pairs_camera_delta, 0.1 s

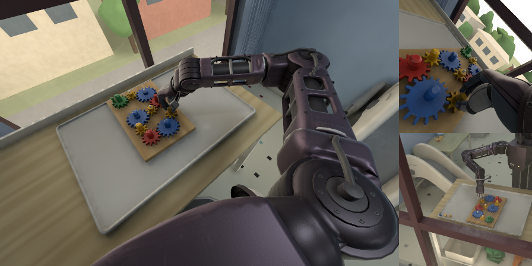R -109 -92 550, 0 52 86, -86 -44 27, 15, tips 13 25 105, 20 53 106, 6 52 106, -8 34 56, -18 33 50. Base. Camera 495, 0 -52 -86

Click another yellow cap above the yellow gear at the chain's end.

position x=-1 y=-1 z=-2 grip=-15 thumb thumb_x=+0 thumb_y=+5 thumb_z=-2 index index_x=+0 index_y=-2 index_z=-1 middle middle_x=+0 middle_y=-3 middle_z=-2 ring ring_x=+0 ring_y=+0 ring_z=-1 little little_x=+1 little_y=+0 little_z=-1 | base forward=+0 left=+0 turn_left=+0.0
